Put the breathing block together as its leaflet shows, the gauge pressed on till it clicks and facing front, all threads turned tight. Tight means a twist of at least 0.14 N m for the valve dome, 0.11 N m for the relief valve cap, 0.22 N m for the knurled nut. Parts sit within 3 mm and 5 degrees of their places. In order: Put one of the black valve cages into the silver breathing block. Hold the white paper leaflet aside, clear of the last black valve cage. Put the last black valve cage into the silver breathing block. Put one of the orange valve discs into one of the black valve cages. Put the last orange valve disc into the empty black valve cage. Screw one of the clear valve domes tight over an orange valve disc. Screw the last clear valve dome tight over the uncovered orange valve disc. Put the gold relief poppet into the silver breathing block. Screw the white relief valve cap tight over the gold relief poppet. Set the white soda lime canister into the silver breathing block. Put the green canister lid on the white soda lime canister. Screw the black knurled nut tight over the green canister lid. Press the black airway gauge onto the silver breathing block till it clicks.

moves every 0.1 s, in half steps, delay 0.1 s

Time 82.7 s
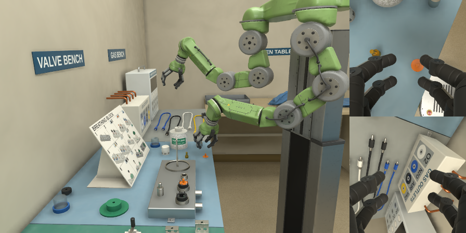C515 R492558647459587526411467470061t519461646i518538647m482538647r482461647e569550597 L533625570481586548595504531032t518524646i518476646m482476647r482524647e607570492

L514512529513502499500
L506504509
hold
hold
L499514497501500498500t500498500i500502500m500503500r500497500
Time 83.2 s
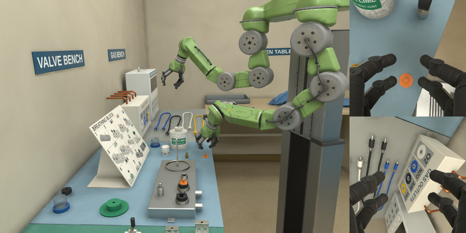C515 R492558646459587526411467470061t519461646i518538647m482538647r482461647e569550597 L536628576482582555595501530032t518524646i518476646m482476647r482524647e606572493

L498530499t500496500i500505500m500505500r500495500
L498534499t500496500m500505500r500495500
L500528500t500496500i500505500m500505500r500495500
L503522499t500496500i500505500m500505500r500495500
L503514499t500496500i500505500m500505500r500495500
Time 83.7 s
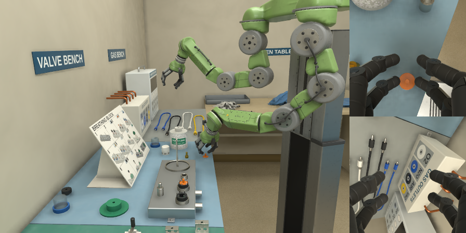C515 R492558646459587526411467470061t519461646i518538647m482538647r482461647e569550597 L535635576483582555595500530021t518519646i518482646m482482647r482518647e605573493

Lt500496500i500505500m500505500r500495500
Lt500496500i500505500m500505500r500495500
L501498498t500496500i500505500m500505500r500495500
Lt500496500i500505500m500505500r500495500
Lt500496500i500505500m500506500r500495500
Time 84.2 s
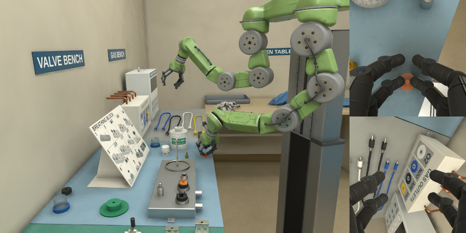C515 R492558646459587526411467470061t519461646i518538647m482538647r482461647e569550597 L535637576483582555595500530007t518512646i518489647m482489647r482511647e605574493

Lt500496500i500505500m500501499r500500499
Lt500496500i500505500m500500499r500500499
Lt500496500
L503494499t500499500i500501499m500502499r500498499
L501488498t500497498i500506497m500508497r500493497
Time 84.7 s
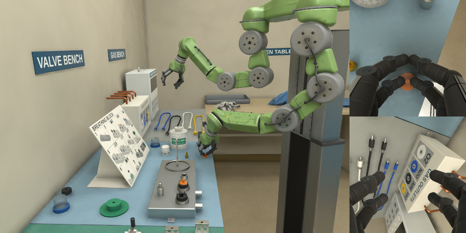C515 R492558646459587526411467470061t519461646i518538647m482538647r482461647e569550597 L535637576483582555595500530000t518507647i518494647m482489647r482511647e605574493

L501478498t500498498i500505497m500507498r500494498
L504472498i500505498
L503474499t500498499
L501478498
hold
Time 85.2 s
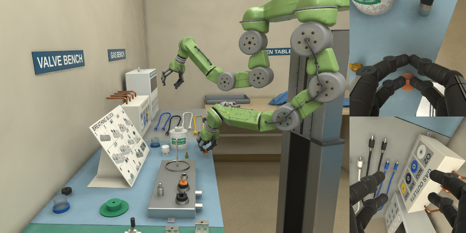C515 R492558646459587526411467470061t519461646i518538647m482538647r482461647e569550597 L535631576483582555595500530000t518508646i518495646m482490647r482511647e606573493

hold
L503498499
hold
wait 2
L494488472498494499500
L485474440497484498500
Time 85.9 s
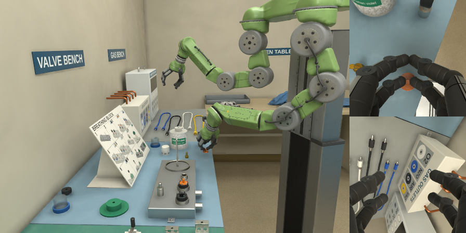C515 R492558646459587526411467470061t519461646i518538647m482538647r482461647e569550597 L535630576483582555595500530000t518508646i518495646m482490647r482511647e606572493

L475462411494476494500
L471454392492470494500
L469450384493468496500
L468450382493466496500
L467452384492466497500
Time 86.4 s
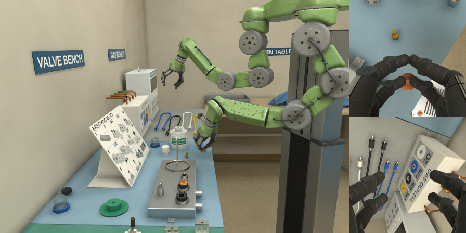C515 R492558646459587526411467470061t519461646i518538647m482538647r482461647e569550597 L528620551475585546586498550000t518508646i518495646m482490647r482511647e612569487

L466454381494466498500
L465462379496464499500
L467472377496462499500e507496497
L466482374494462501500e501500498
L464490373496462502500e496500499
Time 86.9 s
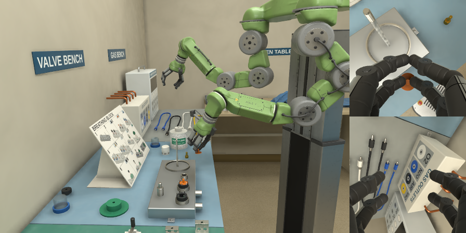C515 R492558647459587526411467470061t519461646i518538647m482538647r482461647e569550597 L518609519464587533565498576000t518508646i518495646m482490647r482511647e616566484

L464500373498462503500e492502497
Re500498500 L464510373498464506500e488508497
L466518374498464506500
L466522374500462507500
L464522373502462508500t500498499
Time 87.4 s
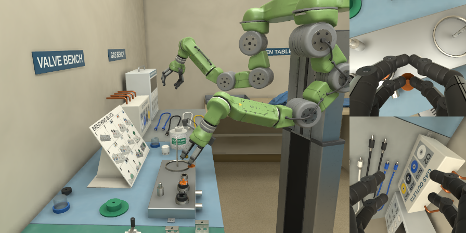C515 R492558646459587526411467470061t519461646i518538647m482538647r482461647e569550597 L508610484453586518537500593000t518508646i518495646m482490647r482511647e613567483

L465522379502464508500
L474520399502470508500
L480514425500478507500i500503498
L490506457
L498502484498496503500
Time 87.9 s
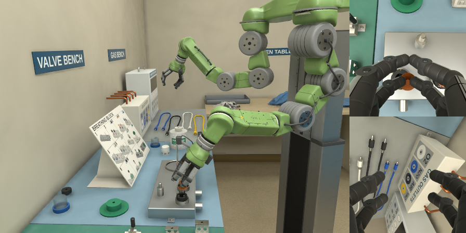C515 R492558646459587526411467470061t519461646i518538647m482538647r482461647e569550597 L499616455444583506509499600000t518508646i518495646m482490647r482511647e606569480

L501500498499498502500
hold
Li500504499
hold
hold
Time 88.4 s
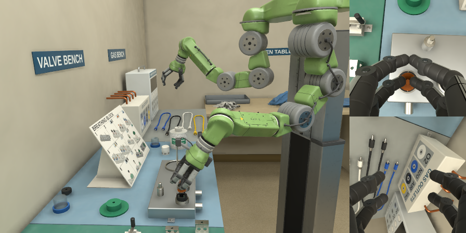C515 R492558646459587526411467470061t519461646i518538647m482538647r482461647e569550597 L499616454443582504507500600000t518508646i518495646m482490647r482511647e606569480

hold
hold
L502498501
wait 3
L504504498
L504508498
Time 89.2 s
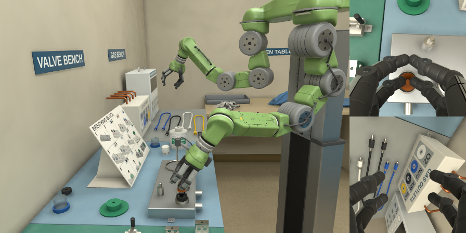C515 R492558646459587526411467470061t519461646i518538647m482538647r482461647e569550597 L499616454443582504507500600000t518508646i518495646m482490647r482511647e606569480

L504514498
L504516498
L503514499
L500508500
hold
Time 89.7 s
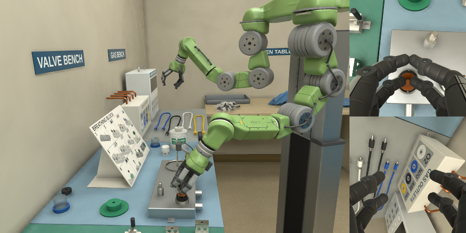C515 R492557646459587526411467470061t519461646i518538647m482538647r482461647e569550597 L499620454443582504507500600000t518508646i518495646m482490647r482511647e606570480

L503500499
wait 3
Lt500501500i500500499m500503498r500497499
Lt500505500i500494500m500498499r500501499
Lt500507501i500490501m500494500r500505500
Lm500494500r500505500
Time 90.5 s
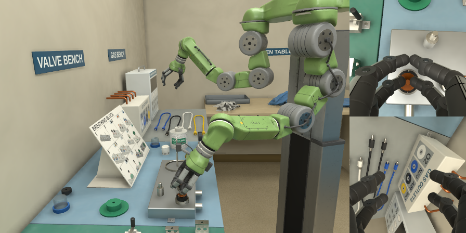C515 R492557646459587526411467470061t519461646i518538647m482538647r482461647e569550597 L499620454443582504507500600000t518510646i518494646m482490646r482511647e606570480

hold
Li500497500m500498500
hold
hold
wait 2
L503496499
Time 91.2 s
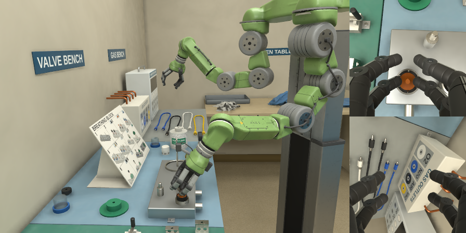C515 R492557646459587526411467470061t519461646i518538647m482538647r482461647e569550597 L499620454443582504507500600015t518515647i518484647m482484646r482516647e606570480

L503490499
L501482498
L501478498
L503484499
hold
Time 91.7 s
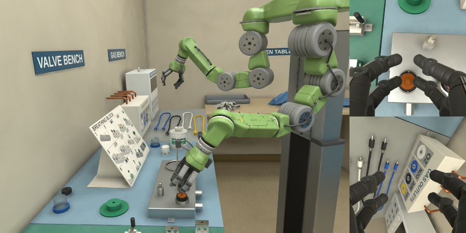C515 R492557646459587526411467470061t519461646i518538647m482538647r482461647e569550597 L499617453443582504507500600015t518515647i518484647m482484646r482516647e606569480

hold
hold
R493522488503486492500 L508482481509478497500t500506500i500495500m500495500r500505500
R483548479507470483500 L514464461517454492500t500511500i500489500m500490500r500510500
R474572471509456475500 L520446444524432492500t500515500i500485500m500485500r500515500
R467588463510446471500 L527434431529416493500t500517500i500483500m500482500r500517500
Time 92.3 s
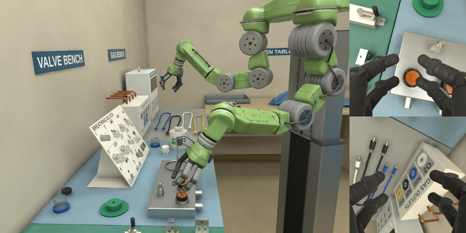C515 R489565643463590523414476455061t519461646i518538647m482538647r482461647e568551597 L501611448446584499484491598030t518523647i518478647m482478647r482522647e606567479

R463596458510440471500 L528428425529406496500t500513500i500486500m500486500r500514500
R464596460507438471500 L527430427527406499500
R464596460506436473500e481508499 L524442439521422502500i500496500e482478488
R464596460503436473500 L518456454515442503500
R464596460501436474500 L509474475508468503500
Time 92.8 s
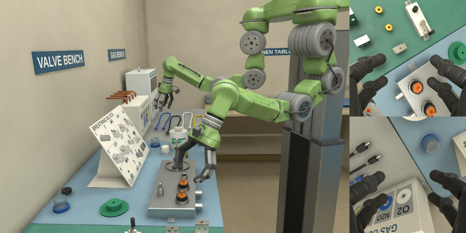C515 R478595631482598512456502410061t519461646i518538647m482538647r482461647e558556596 L508593428456587479418470549061t518539647i518462647m482462647r482538647e602559476

R464594460498436477500
R464596460496434481500 L503500499
R465594462493436481500
R471576468493448486500
R479554474494460491500
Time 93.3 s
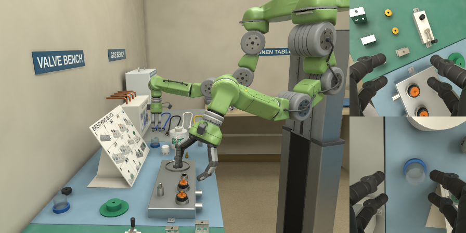C515 R470619621497600502509502400061t519461646i518538647m482538647r482461647e547557596 L508592427457587478416470545061t518539647i518462647m482462647r482538647e602558476

R490528486498478496500 L503498499500498500500
hold
hold
hold
R503498499 L503500499
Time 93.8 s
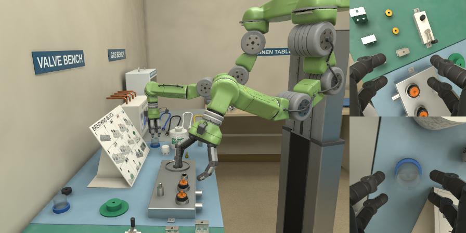C515 R467624619500600500523500403061t519461646i518538647m482538647r482461647e541556597 L508592427457587477416470544061t518539647i518462647m482462647r482538647e602558476

hold
R500500500
hold
R502498501
hold
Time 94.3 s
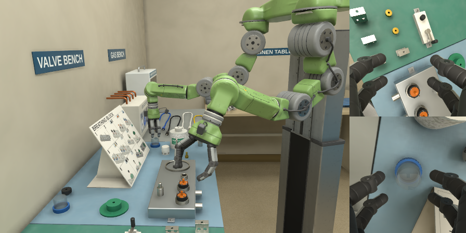C515 R467624619500600500523500403061t519461646i518538647m482538647r482461647e541556597 L508592427457587477416470545061t518539647i518462647m482462647r482538647e602558476

hold
hold
R504516498t500505500i500495500m500495500r500505500
R502532497
R502536497t500505500i500495500m500495500r500505500
R502532497t500505500i500495500m500495500r500505500
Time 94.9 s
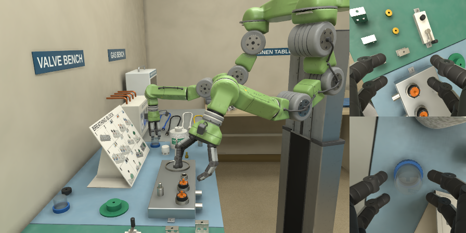C515 R467629619500600500523500403053t519465646i518535647m482535647r482465647e541557597 L508592427457587477416470545061t518539647i518462647m482462647r482538647e602558476

R503526499t500505500i500495500m500495500r500505500
R503516499t500505500i500495500m500495500r500505500
Rt500505500i500494500m500495500r500505500
Rt500505500i500494500m500495500r500505500e504514498
R503498499t500505500i500494500m500495500r500505500
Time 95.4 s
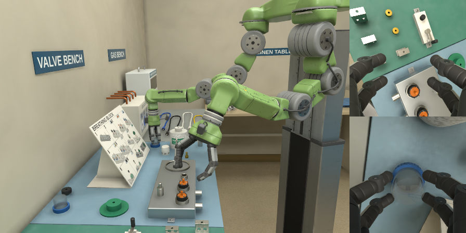C515 R467634619500600500523500403038t519473646i518527647m482528647r482472647e540558597 L508592427457587477416470545061t518539647i518462647m482462647r482538647e602558476

Rt500505500i500494500m500495500r500505500
Rt500505500i500499500m500495500r500501500
Rt500502499i500494498m500495499r500505499
Rt500507497i500486495m500488496r500513496
Rt500512495i500479492m500481493r500520493
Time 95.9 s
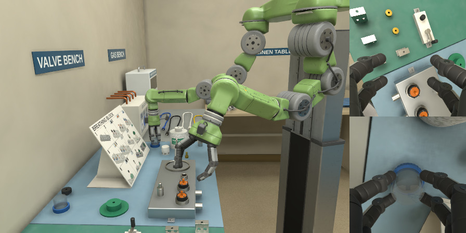C515 R467634619500600500523500403031t519477647i518524647m482524647r482475647e541559597 L508592427457587477416470545061t518539647i518462647m482462647r482538647e602558476

R503494499t500514496i500479493m500480493r500521493
R503486499
R503478499i500481494m500482494r500520493
R503472499
R503472499t499512495i500481493
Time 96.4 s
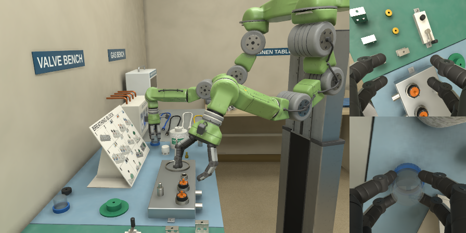C515 R467631619500600500523500403028t519478646i518522646m482522646r482476646e541559597 L508592427457587477416470545061t518539647i518462647m482462647r482538647e602558476

R501476498
R501486498
hold
R503498499t499508498i500487496m500488496r500514496e501506498
Re500506500
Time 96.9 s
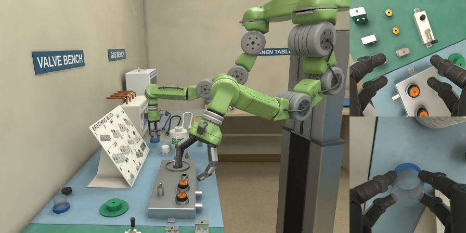C515 R467628618500600500523500403028t519478646i518522646m482522646r482476646e541558597 L508592427457587477416470545061t518539647i518462647m482462647r482538647e602558476

hold
hold
hold
hold
R501492469500486500500
R499486437500470500500
